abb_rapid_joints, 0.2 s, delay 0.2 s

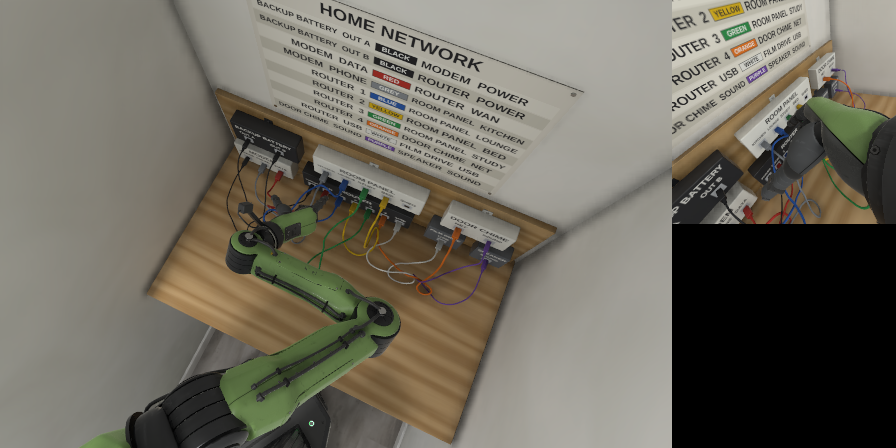R joints -14 59 128 -108 160, 391 -498 1083, 67 -37 -64, -54 -84 -6, 72, tips 15 -12 123, 15 105 124, 7 44 74, -10 40 66. Torso joints 821. Base. Camera 22 -365 2063, 26 -16 -95, -54 -84 -1
MoveAbsJ [-14.1,59.0,128.1,-108.3,160.3], vmax, fine, tool0;
g_MoveTo 71.8;
Set_thumb [14.8,-12.2,122.9];
Set_index [14.8,105.4,123.7];
Set_middle [6.5,43.8,74.0];
Set_ring [-9.9,40.3,65.9];
Set_torso [821.1];
Set_base [0.0,0.0,0.0];

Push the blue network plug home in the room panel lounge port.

MoveAbsJ [-15.9,60.1,132.8,-107.3,160.9], vmax, fine, tool0;
g_MoveTo 71.7;
Set_thumb [14.9,-11.8,122.9];
Set_index [14.9,105.3,123.6];
Set_middle [6.5,43.8,73.8];
Set_ring [-9.9,40.1,65.8];
Set_base [0.2,0.0,0.0];
